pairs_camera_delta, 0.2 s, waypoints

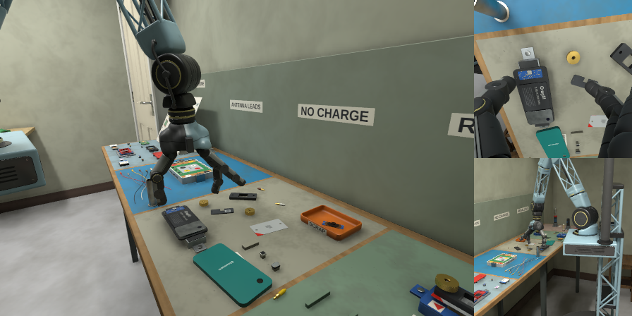R -116 82 626, 4 94 34, 93 -16 33, 111, tips 0 -72 176, 30 124 158, 0 63 178, -30 125 157. Camera 316, -4 -96 -28

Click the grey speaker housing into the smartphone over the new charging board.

position x=+27 y=-1 z=+3 rotation rx=-0.9 ry=+4.3 rz=+1.5 grip=-16 thumb thumb_x=+0 thumb_y=+8 thumb_z=+0 index index_x=+0 index_y=+0 index_z=+0 middle middle_x=+0 middle_y=-11 middle_z=+0 ring ring_x=+0 ring_y=+0 ring_z=+0
